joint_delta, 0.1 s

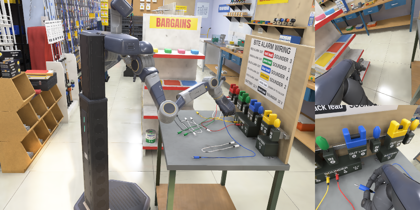R joints 84 51 -69 96 36 -77 80, 498 -467 138, 41 35 -84, 33 -92 -22, 0, tips 17 36 106, 19 56 108, 7 46 62, -10 43 56, -22 42 50. L joints 100 46 -77 131 55 -86 30, 375 287 181, 4 -26 -97, -98 -17 0, 72, tips 15 12 123, 15 -106 124, 6 -44 74, -10 -40 66, -21 -39 59. Torso joints 627. Base. Camera -644 -1360 661, 55 76 -33, 82 -57 5

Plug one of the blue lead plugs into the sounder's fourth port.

R435515509485445454630499t501509495i502490494m500500500r500500500l500500500 L502498498500499501498500t500500500i500500500m500500500r500500500l499500500 T501 B500500500
